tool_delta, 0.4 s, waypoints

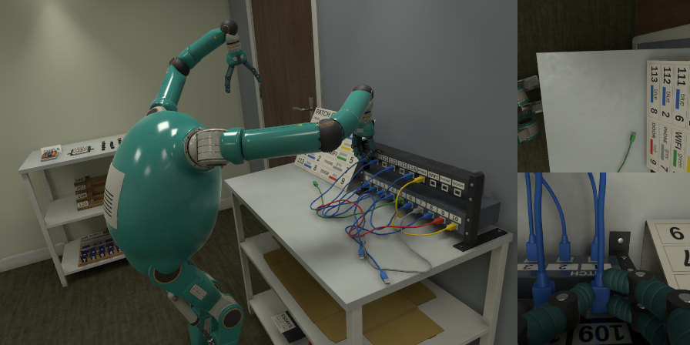R 339 452 1257, 5 99 10, -46 -7 88, 6, tips 0 -15 144, 12 7 146, -12 9 146. L -88 179 1604, 11 98 14, 94 -15 30, 126, tips 0 75 145, 12 -74 147, -12 -74 147. Base. Camera 1413, -4 35 94, 99 11 0

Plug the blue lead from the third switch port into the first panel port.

R502500500500500500506t500496501i500511501m500509500 L500499499 B500500500
